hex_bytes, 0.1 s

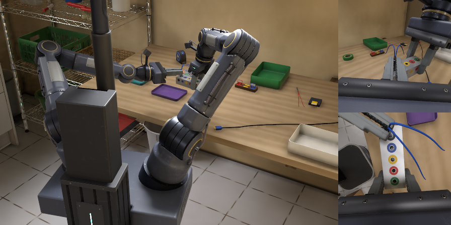R 106 766 1552, -20 97 16, 62 -1 79, 40. L 38 728 1594, 95 10 29, 29 2 -96, 5. Base. Camera 1706, 0 50 86, 100 1 0

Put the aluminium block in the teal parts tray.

800800800800800800FEC7DF802807800800800FFF800800800
